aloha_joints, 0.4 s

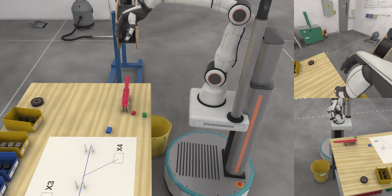R joints 10 -15 105 -13 57 31, 592 -35 1169, 30 42 -85, 70 -71 -11, 60, tips 21 26 177, 33 107 178, 9 107 178, -14 57 94, -30 56 85. Torso joints 410. Camera 254 1300 1774, 12 -79 -60, -99 -15 0
[0.176, -0.270, 1.829, -0.227, 0.999, 0.544, 0.44, 0.021, 0.026, 0.177, 0.033, 0.107, 0.178, 0.009, 0.107, 0.178, -0.014, 0.057, 0.094, -0.030, 0.056, 0.085, 0.410]

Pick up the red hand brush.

[0.266, -0.213, 1.786, 0.024, 1.043, 0.027, 0.44, 0.021, 0.026, 0.177, 0.034, 0.107, 0.178, 0.009, 0.108, 0.178, -0.014, 0.057, 0.095, -0.030, 0.056, 0.085, 0.410]
